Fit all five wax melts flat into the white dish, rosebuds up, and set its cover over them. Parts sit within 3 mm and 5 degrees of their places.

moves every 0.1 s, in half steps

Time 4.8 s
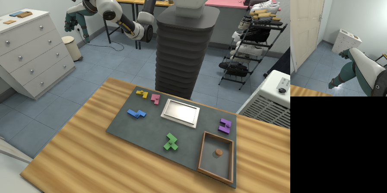C548 R423563399467594489417477550096t515488623i521606624m504606625r487607622l472604602e494579437

R502496502
Rm500498500
Ri498500500m500481499r500489501l500498501
Ri496500500m500456485r500458494l502476507
Ri495500500m502445462r502437467l506446496
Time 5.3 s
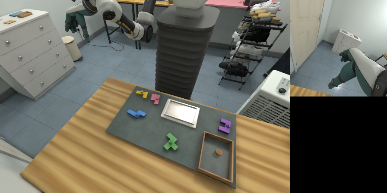C548 R423563399467594490417477550092t515488623i519606624m504584623r487590622l472598605e494579437

Rm502459456r503449447l507439468
Ri498500500m502482469r502476457l505461455
Rl501489465
Rm500499494l500501483
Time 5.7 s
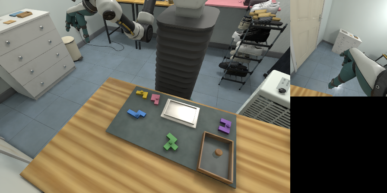C548 R423563399467594490417477550071t515488623i516605624m506544579r490539571l478538564e494579437

Rm500500495r500500498
Rr500501496 B500499502
Rr501500498 B499498508
Rr500500498 B497496517
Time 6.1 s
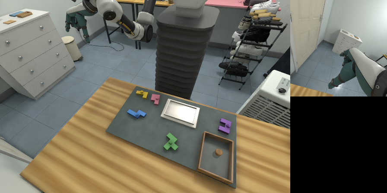C548 R423563398468594489416477549072t515488623i516605624m506544574r490539568l478539560e494579437

Rr500500498 B496494526
Rr500501498 B495491534
B494489542
B493488550
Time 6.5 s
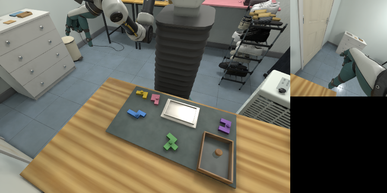C548 R429563388469594486411477540072t515488623i516605624m506544574r490540566l478539560e495579434

B492486557
B491484563
R504496501 B491482568
B490481574
